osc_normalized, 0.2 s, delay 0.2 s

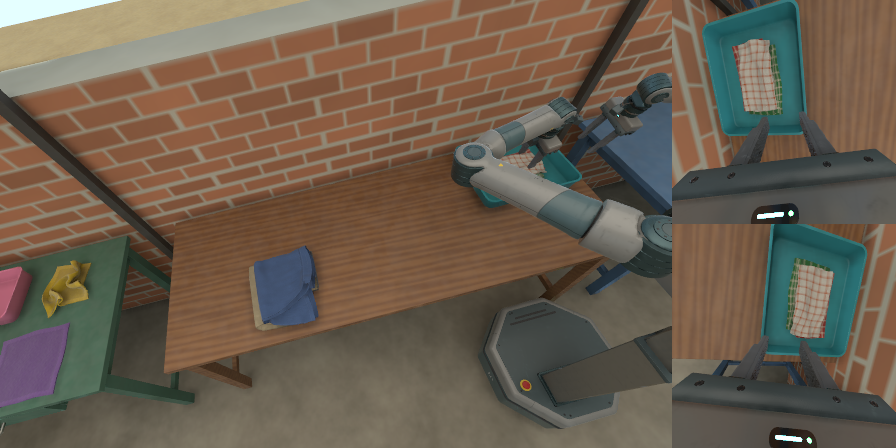R 589 -131 272, 21 14 -97, 98 -3 21, 58. L 591 111 272, 21 -14 -97, -98 -3 -20, 57. Base. Camera -110 916 1198, 56 -4 -83, -23 -97 -11

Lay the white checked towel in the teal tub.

done
